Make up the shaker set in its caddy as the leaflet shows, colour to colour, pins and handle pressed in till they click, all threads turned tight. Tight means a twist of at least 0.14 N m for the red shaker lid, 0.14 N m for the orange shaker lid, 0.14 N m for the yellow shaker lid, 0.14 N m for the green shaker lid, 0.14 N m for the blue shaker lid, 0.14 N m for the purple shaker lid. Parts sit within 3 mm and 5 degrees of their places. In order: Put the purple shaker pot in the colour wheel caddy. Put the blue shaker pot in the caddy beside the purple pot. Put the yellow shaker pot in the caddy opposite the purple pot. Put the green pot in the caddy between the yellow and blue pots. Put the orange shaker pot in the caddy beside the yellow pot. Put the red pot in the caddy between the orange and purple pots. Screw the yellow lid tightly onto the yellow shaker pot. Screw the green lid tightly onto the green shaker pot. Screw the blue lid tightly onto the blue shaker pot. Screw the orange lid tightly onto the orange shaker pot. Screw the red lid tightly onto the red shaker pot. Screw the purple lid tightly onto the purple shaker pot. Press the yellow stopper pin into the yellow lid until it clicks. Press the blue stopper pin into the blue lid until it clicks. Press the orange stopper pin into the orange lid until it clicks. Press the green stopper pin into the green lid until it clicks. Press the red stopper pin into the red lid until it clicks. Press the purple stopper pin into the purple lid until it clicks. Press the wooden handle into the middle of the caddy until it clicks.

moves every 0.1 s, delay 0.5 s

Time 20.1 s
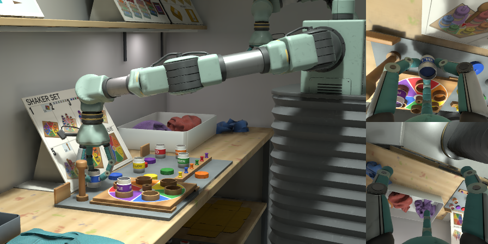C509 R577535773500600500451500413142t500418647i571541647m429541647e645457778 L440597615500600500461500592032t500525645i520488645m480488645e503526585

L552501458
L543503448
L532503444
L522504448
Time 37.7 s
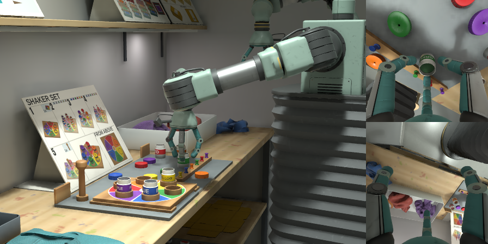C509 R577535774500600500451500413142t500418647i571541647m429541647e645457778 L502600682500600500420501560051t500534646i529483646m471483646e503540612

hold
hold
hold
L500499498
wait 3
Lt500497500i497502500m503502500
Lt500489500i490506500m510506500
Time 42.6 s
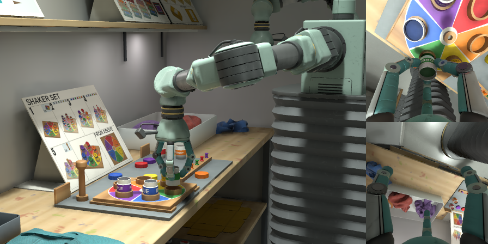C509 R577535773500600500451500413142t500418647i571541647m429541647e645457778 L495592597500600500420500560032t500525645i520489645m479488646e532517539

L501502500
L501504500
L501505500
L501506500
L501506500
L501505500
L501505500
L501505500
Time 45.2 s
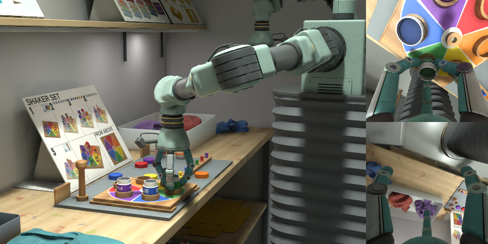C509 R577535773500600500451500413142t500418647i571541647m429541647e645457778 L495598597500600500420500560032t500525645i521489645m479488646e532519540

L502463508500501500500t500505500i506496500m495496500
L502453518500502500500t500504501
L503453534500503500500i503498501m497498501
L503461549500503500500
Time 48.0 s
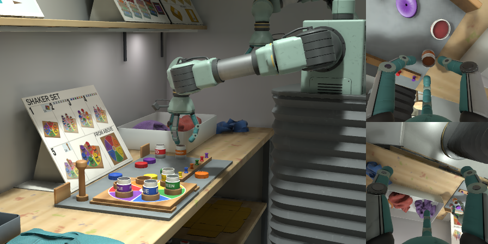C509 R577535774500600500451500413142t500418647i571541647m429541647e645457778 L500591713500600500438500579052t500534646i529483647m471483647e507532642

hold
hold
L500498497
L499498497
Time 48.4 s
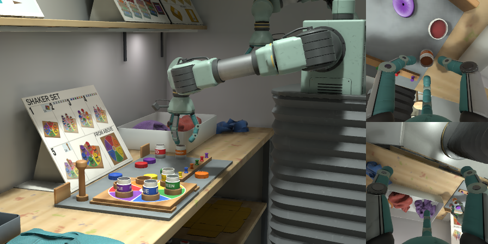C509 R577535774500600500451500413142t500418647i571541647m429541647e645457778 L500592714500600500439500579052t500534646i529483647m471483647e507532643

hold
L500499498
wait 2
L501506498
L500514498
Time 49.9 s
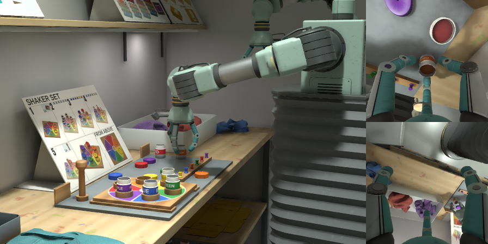C509 R577535774500600500451500413142t500418647i571541647m429541647e645457778 L500600713500600500439500579052t500534646i529483647m471483647e508536643

Lt500488500i490506500m510506500
Lt500494500i495503500m505503500
L500498498t500496499i493504498m507504498
Lt500497500i497502500m504502500
Lt500496499i495503498m506503498
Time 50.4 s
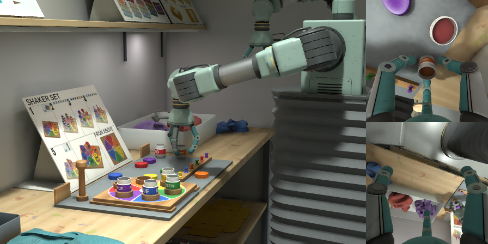C509 R577535774500600500451500413142t500418647i571541647m429541647e645457778 L500602713500600500439500579052t500534646i529483647m471483647e509538643

Lt500490497i488507495m512507495
Lt500486494i481511490m519511490
L501498498t500485494m519511490
L500493495t500486494
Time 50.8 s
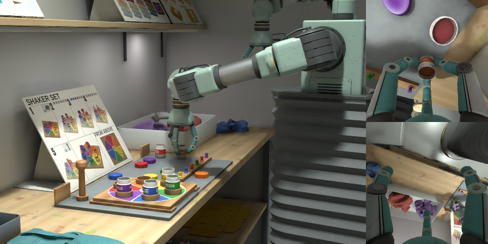C509 R577535774500600500451500413142t500418647i571541647m429541647e645457778 L500602713500600500439500579037t500526646i523487646m477487647e509538643

L498488488
L492483471500499500500i481510491
L488483454e485495458
L483485438500498500500e484496443
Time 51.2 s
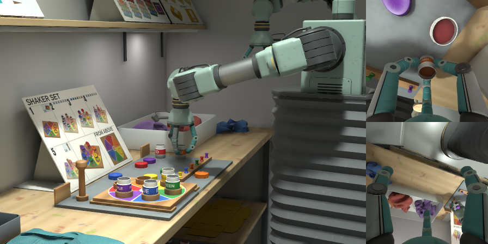C509 R577535774500600500451500413142t500418647i571541647m429541647e645457778 L500601713500600500439500579032t500524646i521488646m479488646e509538643

L481488430500498500500e487498434
L480491426500497500500
L480493426500497500500
L481494426500497499500
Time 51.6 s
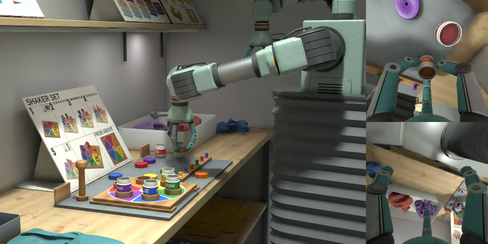C509 R577536774500600500451500413142t500418647i571541647m429541647e645457778 L498598708500600500438500579032t500524646i521488646m479488646e507536639

L480494426
L480493425499497499500
L480493425499497500500
L480494426499497500500
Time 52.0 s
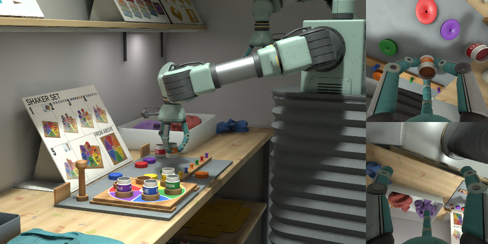C509 R577535773500600500451500413142t500418647i571541647m429541647e645457778 L492594685499600501436499577032t500524646i521488646m479488646e502535617

L481495427500497500500
L482495432
L484496438500497500500
L487498450
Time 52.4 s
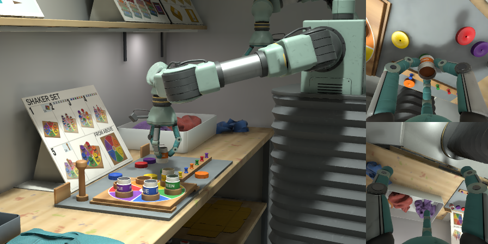C509 R577535774500600500450500413142t500418647i571541647m429541647e645457778 L485592659500600500434500575032t500524646i521488646m479488646e502532594

L490500461499497500500
L494501475i481509491
L497501485
hold
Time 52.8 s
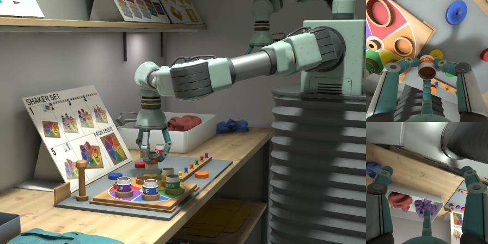C509 R577535773500600500451500413142t500418647i571541647m429541647e645457778 L478591635500600501431500573032t500524646i521488646m479488646e508528573

hold
L501499500
hold
hold
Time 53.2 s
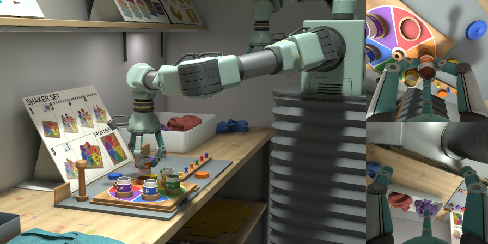C509 R577535773500600500451500413142t500418647i571541647m429541647e645457778 L474591622500600500429500571032t500524646i521488646m479488646e512525564

hold
hold
L501499501
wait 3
L502498500
hold
hold
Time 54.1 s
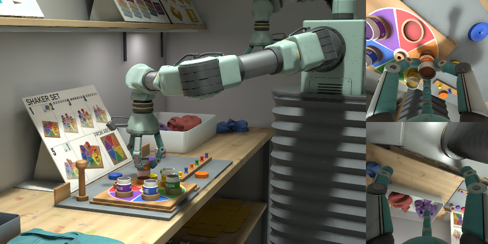C509 R577535773500600500451500413142t500418647i571541647m429541647e645457778 L474592621500600500429500571032t500524646i521488646m479488646e513525563

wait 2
L501501500
L501503501
L501505501
L501505500
L501506499
L502506499
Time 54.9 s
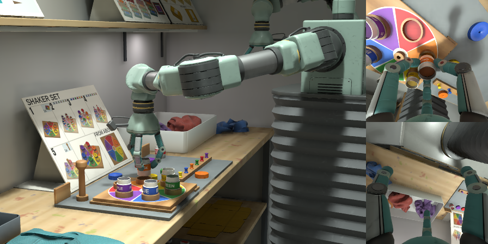C509 R577535773500600500451500413142t500418647i571541647m429541647e645457778 L474592621500600500429500571032t500524646i521488646m479488646e513526563

L502506500
L501505500
L501505500
L501505500501499500500m519509491
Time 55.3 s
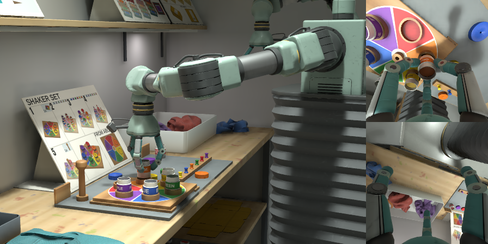C509 R577535773500600500451500413142t500418647i571541647m429541647e645457778 L474594622500600500429500571032t500524646i521488646m479488646e513526563

L501505500
L501505500
hold
hold
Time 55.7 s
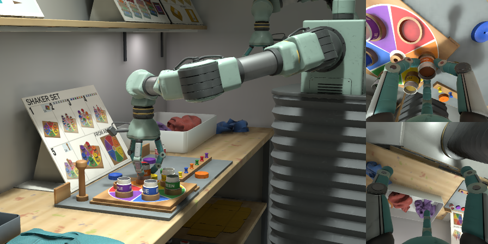C509 R577535773500600500451500413142t500418647i571541647m429541647e645457778 L474596622500600500429500571032t500524646i521488646m479488646e513527563

L501499500
hold
hold
hold
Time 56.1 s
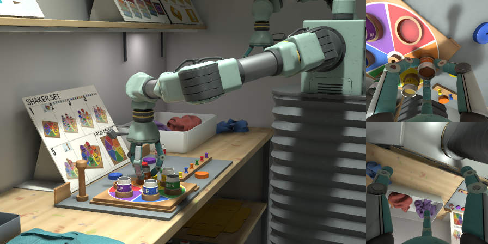C509 R577535773500600500451500413142t500418647i571541647m429541647e645457778 L474598622500600501429500570032t500523646i521488646m480488646e513528563

hold
hold
L501499500500502500500t500493497i489505496m511506495
L501498500t500499500i499501500m501501500
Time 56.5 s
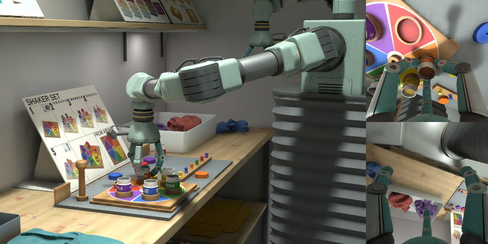C509 R577535773500600500451500413142t500418647i571541647m429541647e645457778 L474598622500600501429500570032t500523646i521488646m480488646e513528564

L501497500500502500500t500501500i501499500m499499500
L501496500t500503500i502499500m498499500
L501489500t500504500i503499500m497498500
L501479501t500507500i506497500m493496500
L502464507500502501500t500506500m494497500
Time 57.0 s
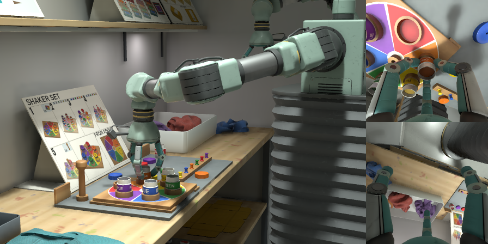C509 R577535773500600500451500413142t500418647i571541647m429541647e645457778 L474598622500600501429500571032t500524646i521487646m479487646e513528563

L503454516500503500500t500505500
L504455531500505500500
L505463546500506500500
L506477561499507500500
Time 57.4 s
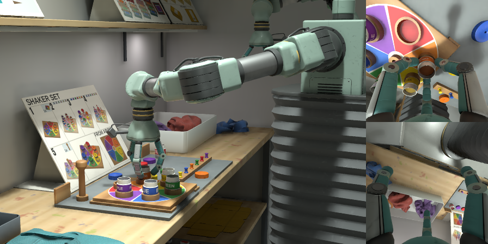C509 R577535773500600500451500413142t500418647i571541647m429541647e645457778 L474596622500600500430500572040t500527646i524486646m476486647e513528563

L506489569499507500500
L507500574500507500500
L507507575500507500500
L508511574500507500500
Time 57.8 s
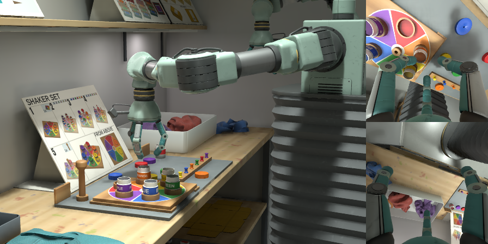C509 R577535773500600500451500413142t500418647i571541647m429541647e645457778 L475582628500600501433499574051t500533646i529483647m471483647e511523565

L507512574500507500500
L507513574501507501500
L507513574501507501500
L508514574501507501500
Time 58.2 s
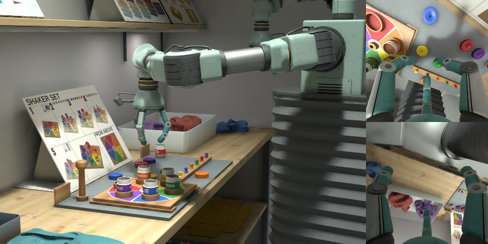C509 R577535774500600500451500413142t500418647i571541647m429541647e645457778 L476579652500600500439500580051t500534646i529483647m471483647e503522583

L508513573501507500500
L507512568501507500500
L506511561500507501500
L505508549500507501500
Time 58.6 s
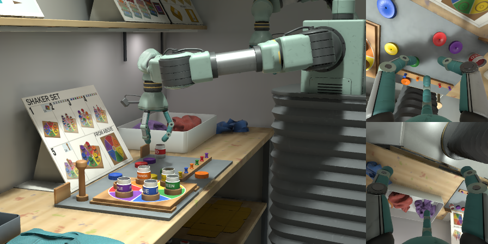C509 R577535773500600500451500413142t500418647i571541647m429541647e645457778 L478584678500600500446500584051t500534646i529483647m471483647e499524607

L504506537501507501500
L502503523501505501500
L502502513501503501500
hold
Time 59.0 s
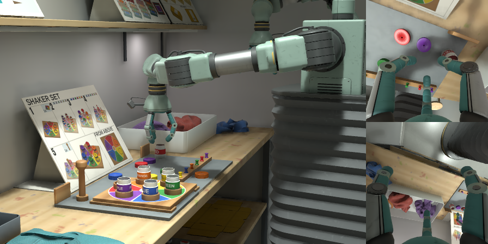C509 R577535774500600500451500413142t500418647i571541647m429541647e645457778 L480589703501600500454500589051t500534646i529483647m471483647e502526633

L501499501501501500500
hold
hold
L501499499500500500500
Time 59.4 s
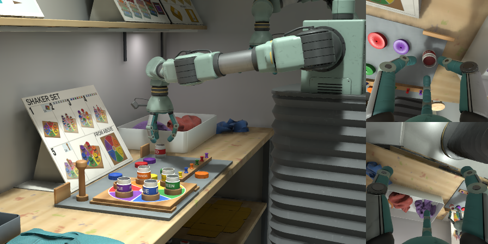C509 R577535774500600500450500413142t500418647i571541647m429541647e645457778 L481591716500600500460500592051t500534646i529483647m471483647e509526650

hold
hold
L501505498
L501513497
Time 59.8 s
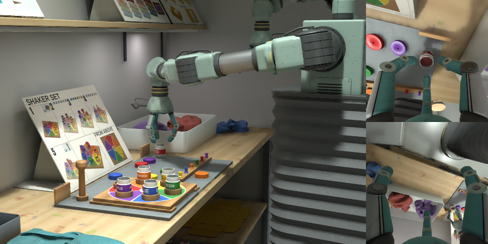C509 R577535774500600500451500413142t500418647i571541647m429541647e645457778 L481592717500600500461500592051t500534646i529483647m471483647e510526652

L501521497
L501523498
L501518499
L501513499
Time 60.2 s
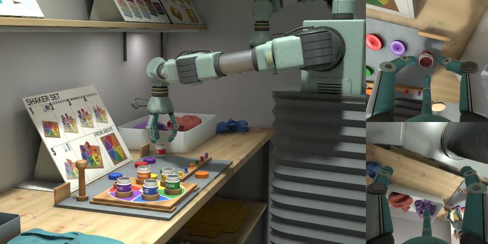C509 R577535774500600500451500413142t500418647i571541647m429541647e645457778 L482592717500600500461500592051t500534646i529483647m471483647e510526652

hold
hold
L501499498
hold
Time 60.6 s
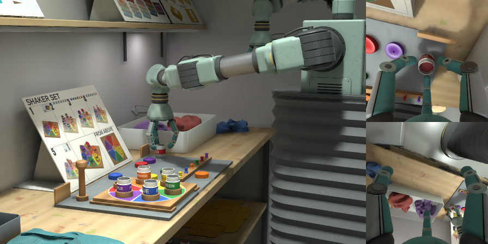C509 R577535774500600500451500413142t500418647i571541647m429541647e645457778 L481599717500600500461500592051t500534646i529483647m471483647e511530653

hold
hold
hold
L501498496
hold
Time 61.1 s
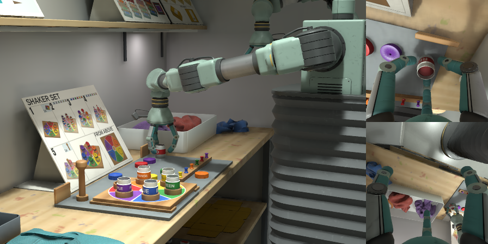C509 R577535774500600500451500413142t500418647i571541647m429541647e645457778 L482601717500600500461500592051t500534646i529483647m471483647e512532653

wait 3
Lt500493500i493504500m507504500
Lt500489500i490506500m510506500
Lt500492501i494504500m506504500
Lt500497499i494503498m506504498
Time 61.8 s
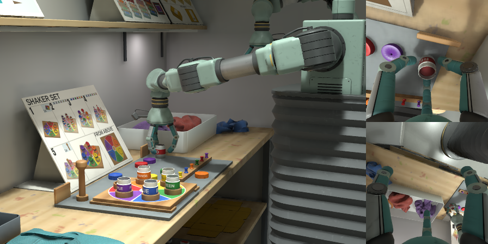C509 R577535774500600500451500413142t500418647i571541647m429541647e645457778 L481601717500600500461500592051t500534646i529483647m471483647e512532653

Lt500492496i488507494m512507494
Lt500486494i482510491m518511491
L501494497t500486494m518510491
L501486496i483510492e499498500
L499476489
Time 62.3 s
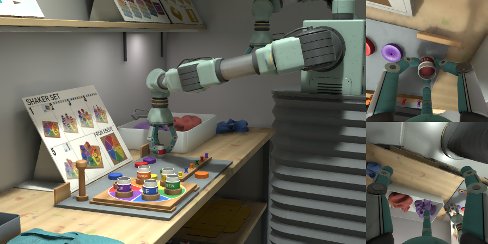C509 R577535774500600500451500413142t500418647i571541647m429541647e645457778 L481601717500600500461500592035t500525647i522487647m478487647e512532653

L496467476
L492464459
L489467443
L488476433
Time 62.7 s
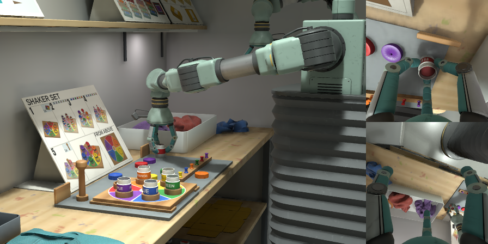C509 R577535774500600500451500413142t500418647i571541647m429541647e645457778 L482601717500600500461500592032t500525646i520488646m479488646e511532653

L487484428
L487489426
L486492425
L486493425
